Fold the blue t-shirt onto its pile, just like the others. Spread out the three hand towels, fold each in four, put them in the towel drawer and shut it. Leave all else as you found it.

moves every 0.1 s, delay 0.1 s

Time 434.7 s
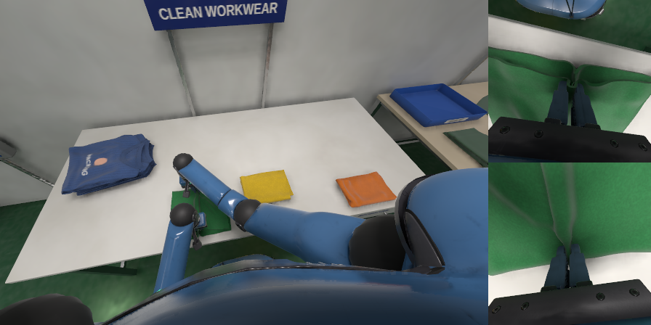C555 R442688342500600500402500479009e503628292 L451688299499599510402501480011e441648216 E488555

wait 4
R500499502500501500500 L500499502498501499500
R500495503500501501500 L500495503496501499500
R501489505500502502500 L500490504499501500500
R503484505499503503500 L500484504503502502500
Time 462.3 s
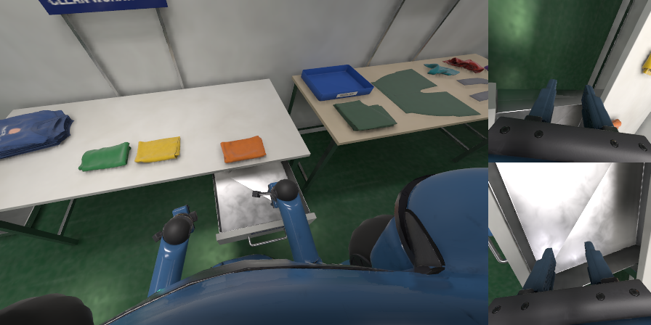C555 R531679327496595531481469593046e553648236 L440675308481585550470447579040e438645202 E488555

hold
R502500500
hold
hold
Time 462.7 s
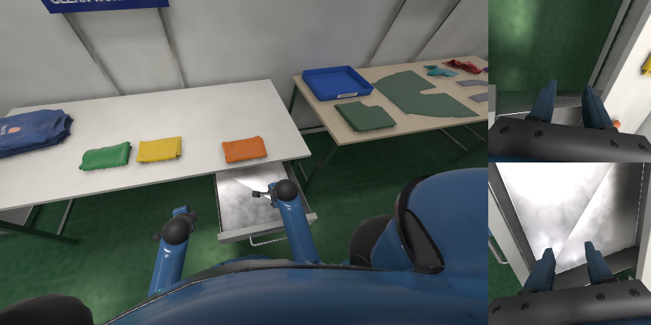C555 R531678327497595531481469593046e554648236 L440675308482585550470447579040e439645203 E488555

hold
hold
hold
R500500503 L503499506498501500500
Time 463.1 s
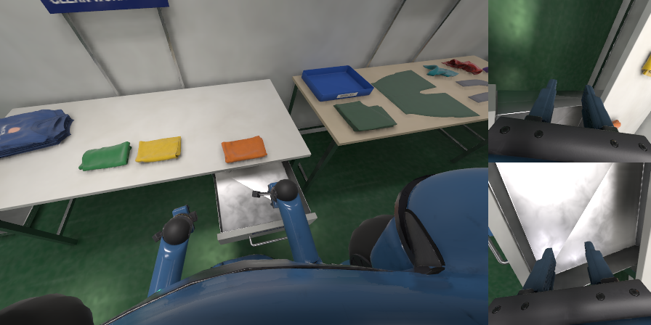C555 R531678327497595531481469593046e554648236 L440675308482585550470447579040e439645203 E488555

R500500507499500500500 L507499513496502499500
R499500513 L510499523496502499500
R498500519498500500500 L513500531496502499503
R497500524 L516499537495502498500
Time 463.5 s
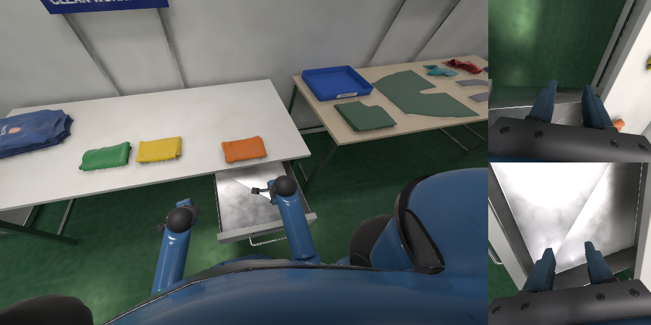C555 R531678330497595530481470594046e553649240 L443675314484587546471451582040e440647212 E488555

R497500527 L517498541495502498504
R497499529499500500500 L518498543496502499500
R496499531 L520498543496502499500
R496500534499500501500 L520498542496502499500
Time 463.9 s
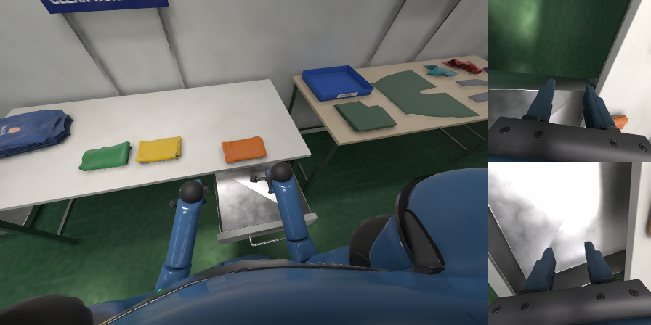C555 R530678344497596527481473594046e549650253 L451675334487591540473458587044e444650234 E488555

R496500537 L519498541497502499500
R495499539499499500500 L518499539497502498500
R495499539 L518500537496502498500
R495499539499500500500 L519501535496502499500
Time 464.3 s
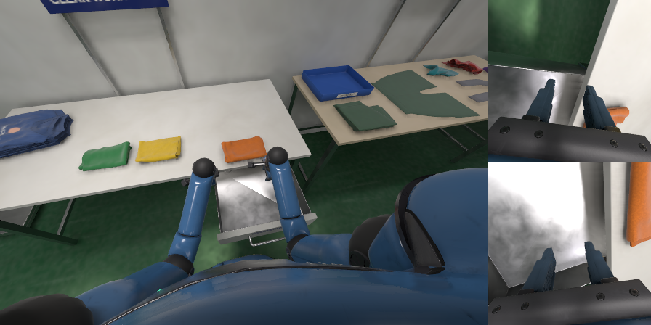C555 R528678360496597525481474595046e546648269 L460674352490593535475464590044e449647255 E488555

R495499539 L520501534497502499500
R496499537 L520502533497502499500
R496499534499500500500 L520504533497502499500
R496499532 L520504532497501498500
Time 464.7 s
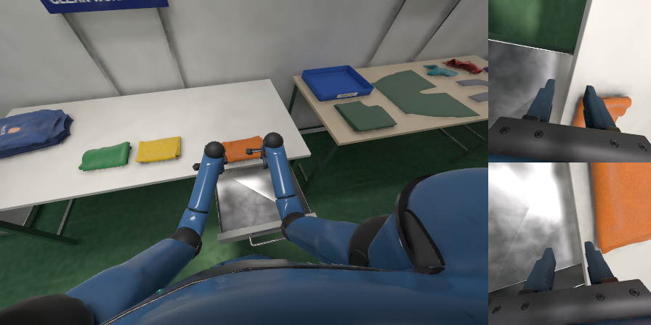C555 R526679377496597524481476595046e543644285 L469675367492595529477470592044e454639273 E488555

R496499529 L519504530497501498500
R497499524499500501500 L516504527497502499500
R498499519 L514503522497502499500
R499499514 L511502515497502499500
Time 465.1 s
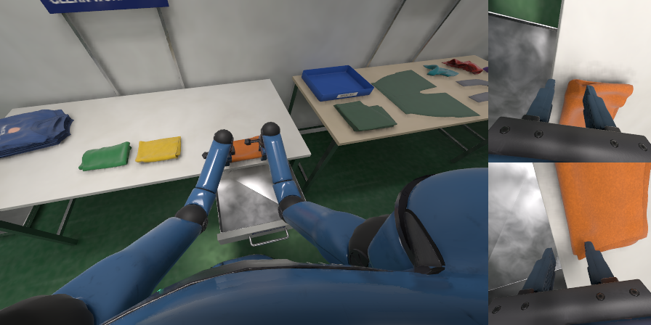C555 R524678389496597522481478596046e541638298 L477678380494597524479475595044e459629287 E488555

R499499508499500500500 L507501509498502499500
R499499503 L503500504499501499500
hold
hold
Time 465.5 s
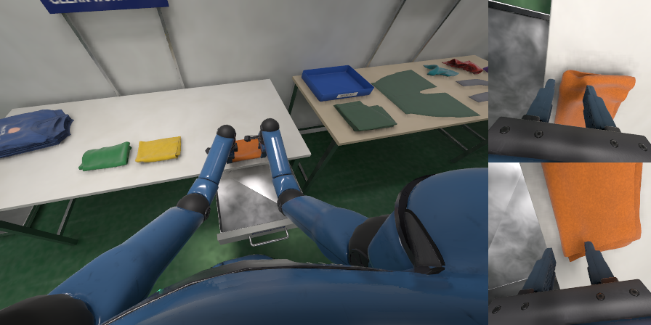C555 R524678393496598521481479596046e540635303 L479678384495598521480478596044e461623294 E488555

R500499500
hold
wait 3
R501499500
hold
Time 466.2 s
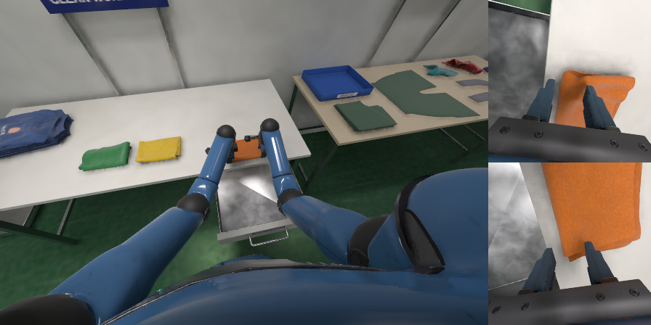C555 R524678393496598521481479596046e540635303 L479678384496598521480478596044e461623294 E488555

hold
hold
R499503500 L500503501
R499506501 L500506502
R500510502 L500509503
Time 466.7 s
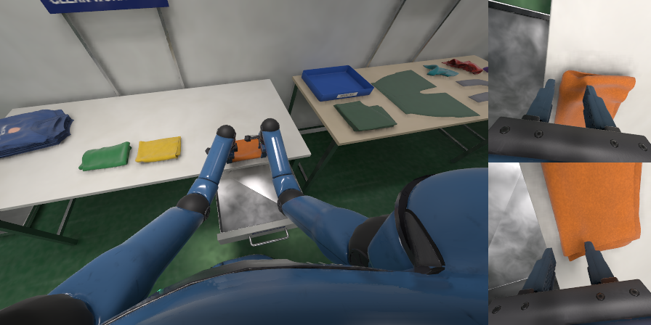C555 R524679393496598521481479596046e540635303 L479679384496598521480478596044e461623294 E488555

R500513503 L501513503
R500514503 L501514504
R499513503 L501513504
R499511503 L500510503
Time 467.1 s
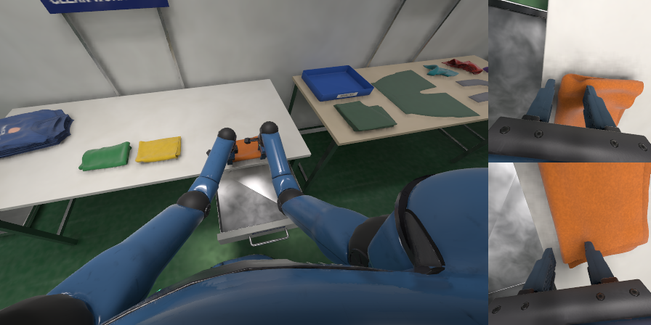C555 R524683394496598521481479596046e540635303 L480684385496598521480479596044e461621296 E488555

R499507502501500500495 L500507501500501500496
R500503501 L500503501
R500501501500500500489 L500501502500500500491
R500501502 L499501502
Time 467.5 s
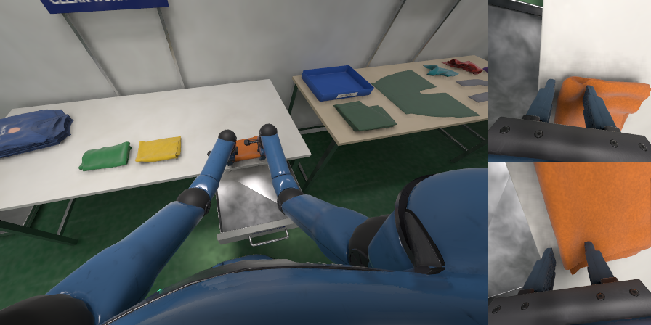C555 R524687395496598522481478596043e540634304 L480687386496598521481478596044e461619298 E488555

R500501502499500500495 L499501502500500500486
R500501502 L500501502
R499501502500500500494 L500501502500500500494
hold
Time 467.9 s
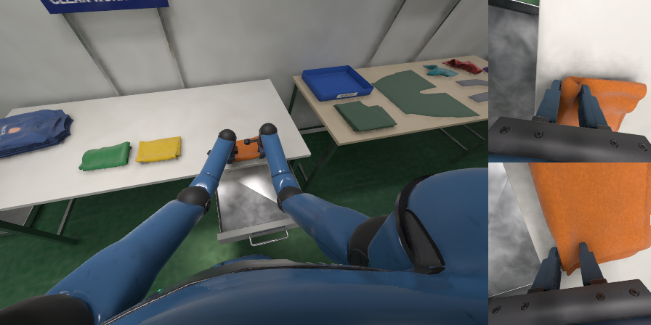C555 R524687396496598521481479596030e540634305 L480687387496598521481478596030e461618299 E488555

R500501502500500500494 L499502501499500500494
L499502502
R500502502500500500494 L499502502500500500493
R499502503 L499501502
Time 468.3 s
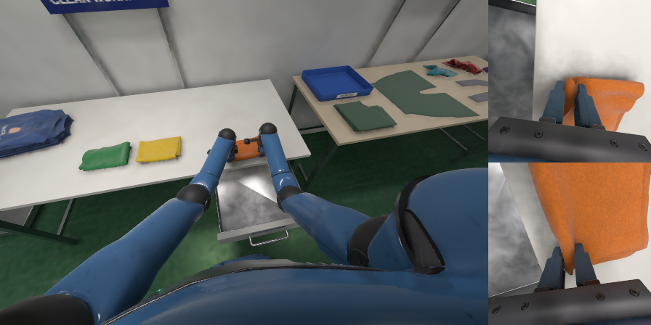C555 R523687397496598522481478596020e540633306 L479687388496598521481478596020e462617300 E488555

R499502502499500500492 L499502502499500500493
R500502502499500500492 L500502502499500500493
R500502503500500500494 L499502502500500500495
R500502503500500500494 L499502502500500500495
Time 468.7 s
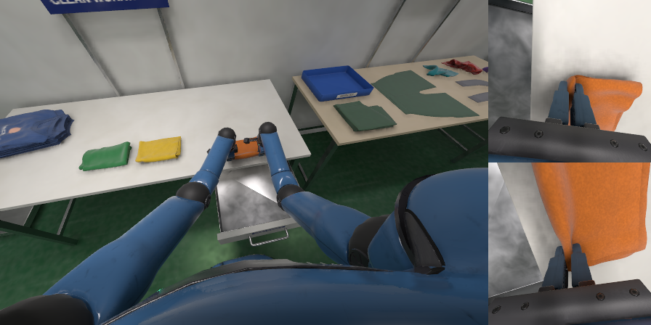C555 R523687398495598521481478596012e540632307 L479687389496598521481478596010e462616301 E488555

R500502502500500499495 L499503502500500500495
R500502501500500499495 L499502501500500500495
R500503501499500500495 L499502500
hold
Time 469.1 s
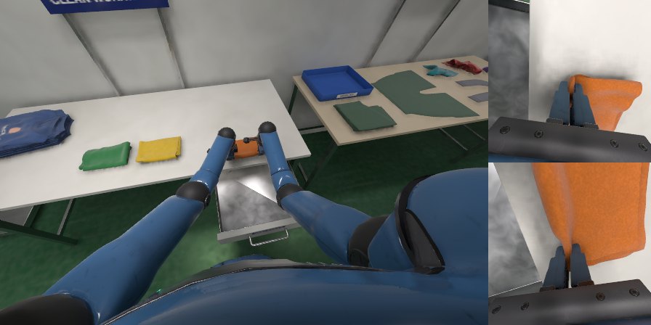C555 R523687398496598522481478596011e539632307 L479687390496598522481478596009e461616301 E488555

hold
hold
R501499499 L499499499
R501494498501500500500 L499494498500499501500
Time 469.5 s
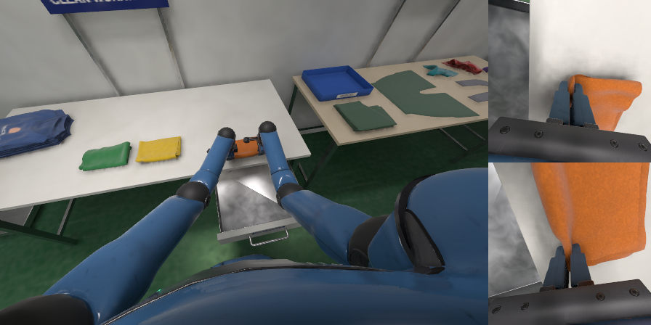C555 R523687399495598521481478596011e540632308 L479687390496598522481478596009e461616301 E488555

R501488496502500500500 L500487496501499501500
R500481494502500500500 L500481494502500501500
R500475492502500500500 L500476492502500501500
R500474491502500500500 L500474490502500501500
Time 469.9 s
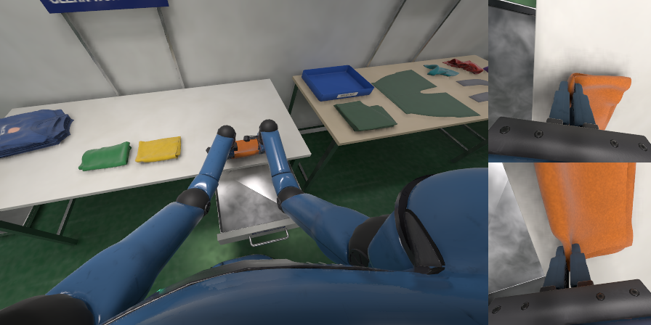C555 R523680396495597524481476595010e540634304 L479680387495597524481476595008e461620297 E488555

R500475491502500501500 L500475490503500501500
R500477491502500501500 L500478490
R501478489503500500500 L500478489502499500500
R501479487503500500500 L500479488503499501500
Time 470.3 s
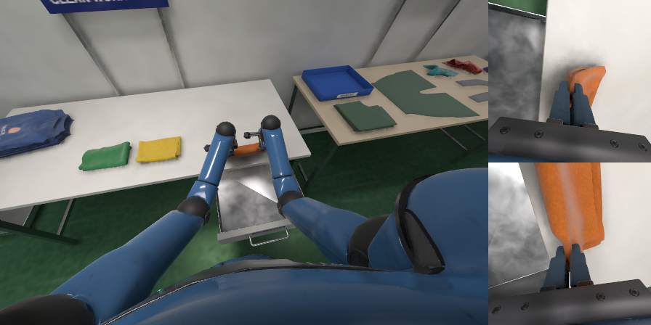C555 R523669392494596527481472594010e540636301 L479669383495596527481473594008e461625292 E488555

R501478485503500501500 L500478485503500501500
R500477483503500501500 L500478482503500501500
R500479481 L500479481503500501500
R501482481502500500500 L500482482502500501500
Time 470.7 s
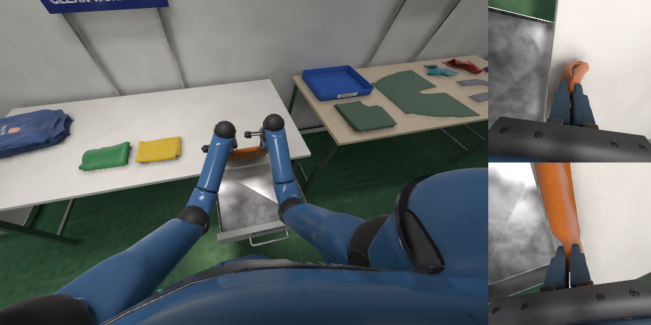C555 R523661386493595531481468593010e541639297 L479661377494595531480469593008e460630286 E488555

R500486484 L500487483
R499492485501500500500 L499492485501500500500
R498500487 L498500487
R498508488 L498508488
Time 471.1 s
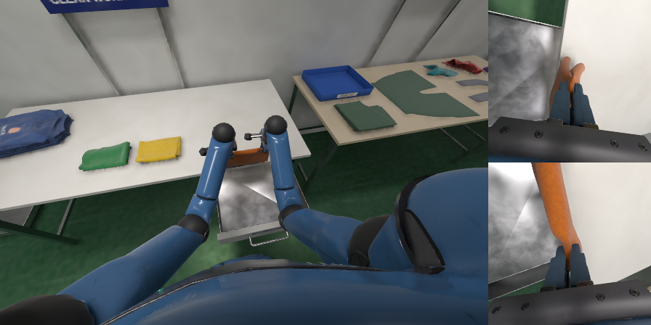C555 R523655378493594533481466592010e541641292 L479655369494594533481466592008e460633281 E488555

R498514491 L498514491
R498519493 L498519494
R498525496 L498525496
R498530499500500500500 L498529499500500500500
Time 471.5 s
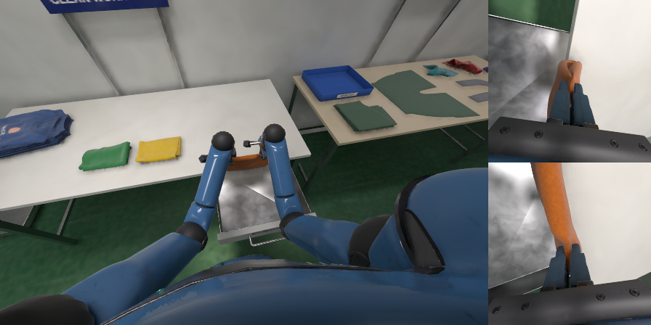C555 R522662374493594533481466592010e542643287 L478662365494594533481467592008e459637277 E488555

R499533500499500500500 L498533500499500500500
R499534500498500500500 L498534500499500500500
R499528501 L499528500499500500500
R499519500500500500500 L499519500
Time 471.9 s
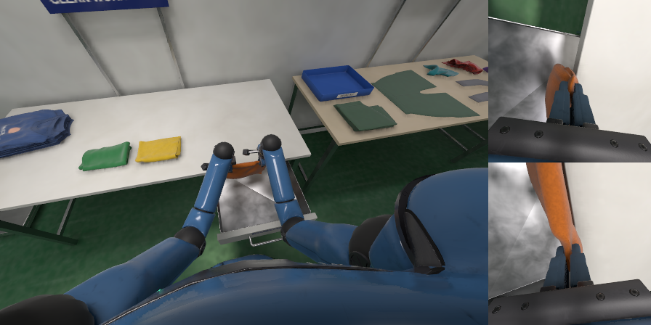C555 R521677374493595531481469593010e542645282 L477677365494595531481469593008e457639273 E488555

R500510499 L499510500500500500500
R500503499500500500500
hold
hold
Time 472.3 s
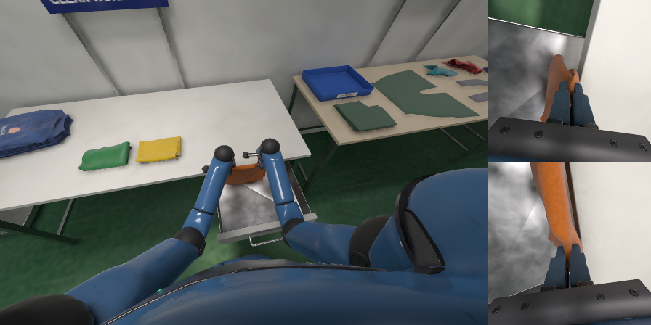C555 R521681374493595530481469593010e543645281 L477681365494595530481469593008e457639273 E488555

hold
hold
hold
hold
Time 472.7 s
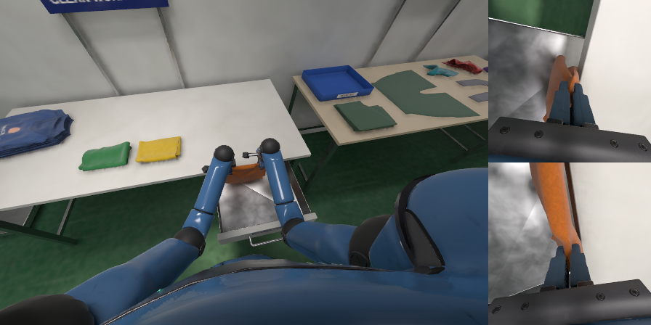C555 R521681374493595530481469593010e543645281 L477680365494595530481469593008e457639273 E488555

hold
hold
hold
hold
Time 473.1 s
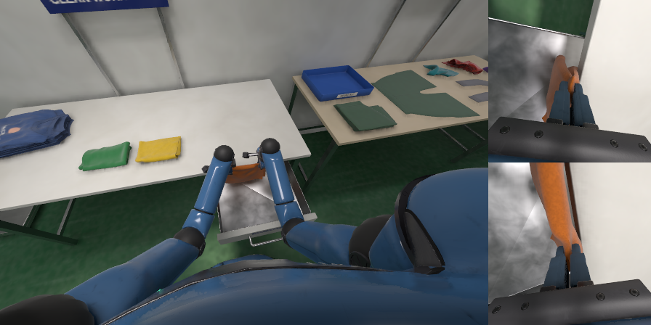C555 R521680374493595530481469593010e543645281 L477680365494595530481469593008e457639273 E488555

hold
hold
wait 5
R501503499 L500504499
R501508498 L501508498
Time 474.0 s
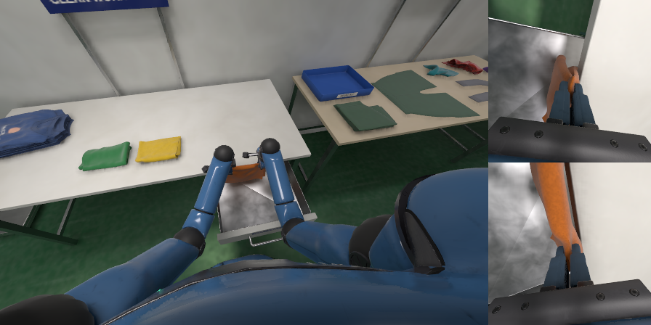C555 R521681374493595530481469593010e543645281 L477681365494595530481469593008e457639273 E488555

R501511497 L501511496
R501512496 L501513495
R501511493 L501511493
R502508490 L502508490
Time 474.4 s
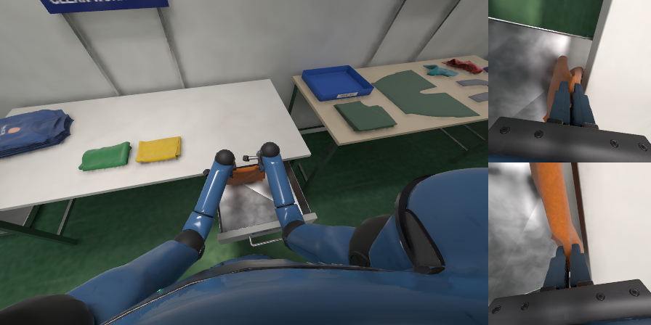C555 R521686373493595530481469593010e543646279 L478686363494595530480469593008e456640271 E488555

R503506487 L503506487
R504505484 L503505484
R504505481 L503505482
R504506480 L504506480
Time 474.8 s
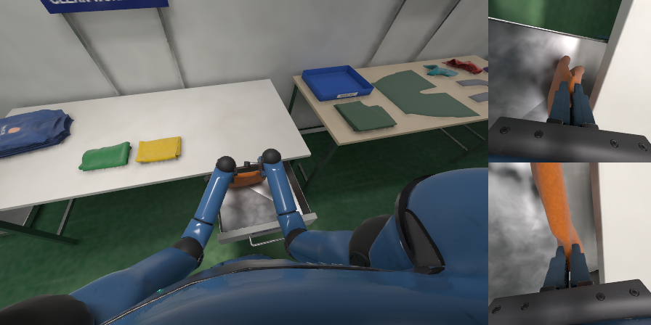C555 R523688367493595530481469593010e544648273 L479688358494595530481469593008e456642266 E488555

R504507480 L504507480
R504508481 L504508481
R505511481 L504511481
R505514480 L504514480
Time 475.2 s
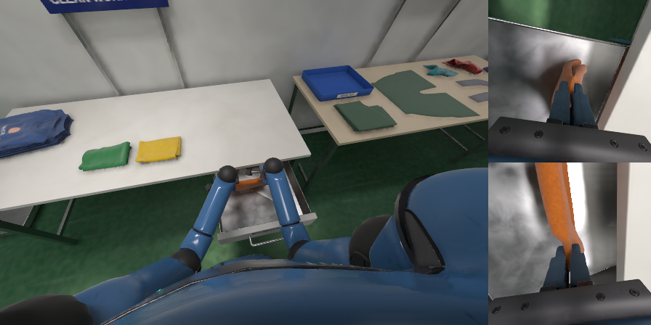C555 R524692358493595530481469593010e547649264 L481692349494595530480469593008e454645258 E488555

R504517480499500500500 L504517480499500500500
R504519480 L504519479
R505521479 L505521479
R505521479500500499500 L504521479
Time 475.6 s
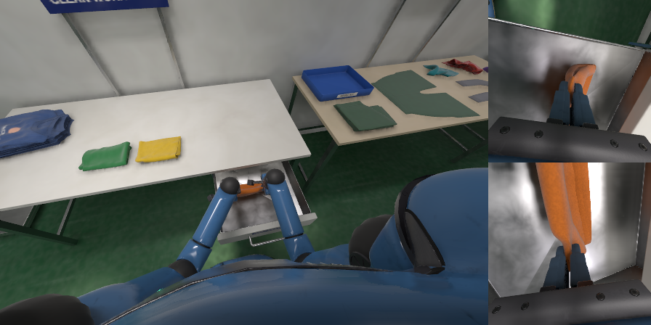C555 R526700349493595529481470593010e549650255 L483700340494595529481470593008e452647251 E488555

R504520480 L504520479
R504519480499500500500 L504519480499500499500
R505518480 L504518481
R505517481 L504517482
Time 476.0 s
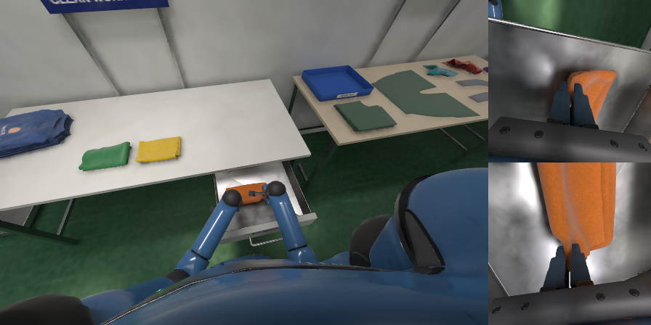C555 R528709340494596528481471594010e551649246 L484709331494596529480471594008e450649244 E488555

R504516482 L504516482
R503514483 L504515482
R503511486 L502511486
R502508490 L501507491
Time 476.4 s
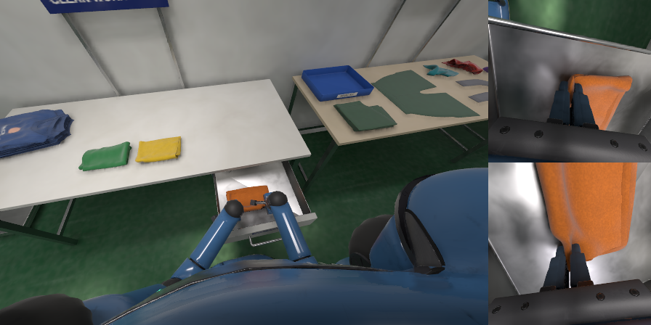C555 R530716332494596528481471594010e553649239 L486716323494596529480471594008e448649239 E488555

R501504495 L501504495
hold
L500500500
hold
hold
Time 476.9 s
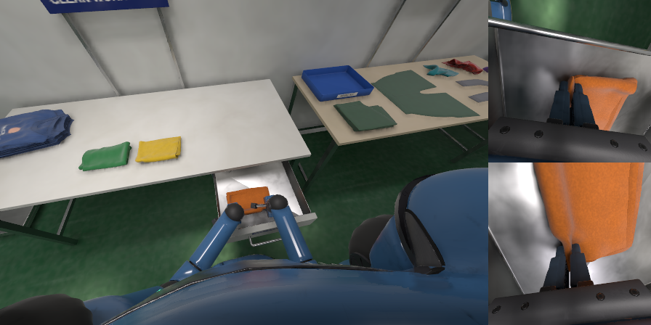C555 R530718330494596529481471594010e553648237 L486718321494596529480471594008e447650238 E488555

L500500499
R501500499500500500514 L500500499500500501515
R501499498500500500505 L500499498500500501506
R500498498500500500512 L500498498500500500514
R500496498 L500496498
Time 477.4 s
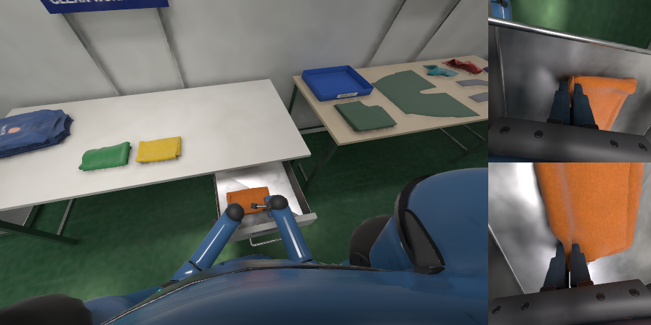C555 R530717330494596529481471594010e554648236 L487718321494596529480471594016e447650238 E488555

R500494498500500500515 L501494498500500500505
R500493498 L501493498
R501492498500500500505 L500492498500500500505
R501490499 L500489499
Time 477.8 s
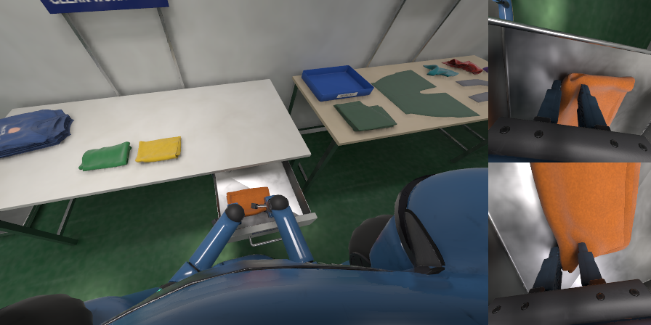C555 R530715329494596529481471594028e554648235 L487715320494596529480471594028e447650237 E488555

R500487499500500500504 L500486499500500500504
R500480500 L500480500
R500474500500500500503 L500475501500500500504
R500470501 L500471501
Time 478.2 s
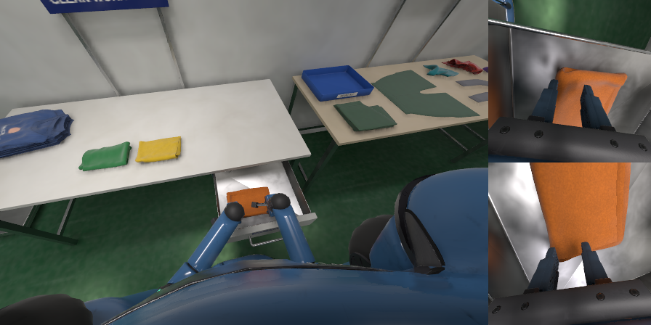C555 R531710328494596529481471594037e554648234 L487710319494596529480471594036e446650236 E488555

R499469501 L500468501
R497470504 L497469503
R494472506499500500503 L493473506500500500503
R488475511 L488475512
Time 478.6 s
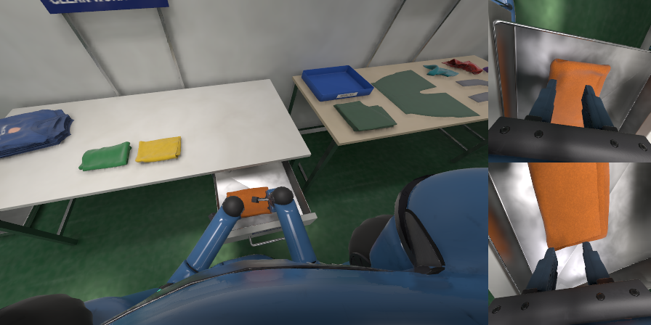C555 R530695329494595529481470594040e554648235 L486695320494596529481471594040e446650237 E488555

R481477517 L481477517499500500500
R475478522 L474478522
R470479526 L470479526
R467480528 L467480527
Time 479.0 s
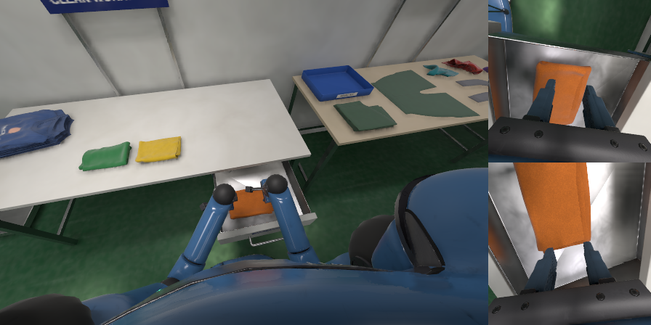C555 R522685336494596528481471594043e551649247 L478685327495596528481471594043e448649241 E488555

R466481528499500499503 L466481528500500500503
R468483526 L467484527
R471486524 L470486524499500501500
R478490518 L477490518
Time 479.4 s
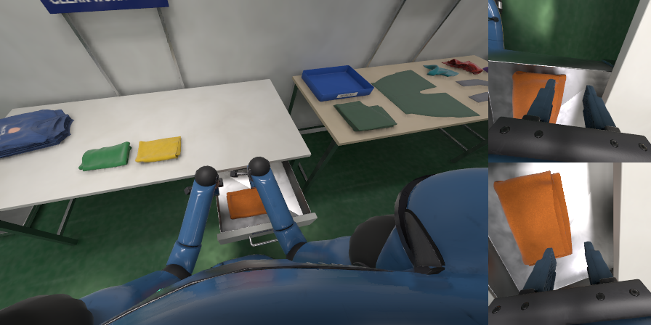C555 R508677348495596527481472594046e544649265 L464677340495596528480472594046e448648250 E488555

R485493512 L485493512
R493496506 L493496505
hold
hold
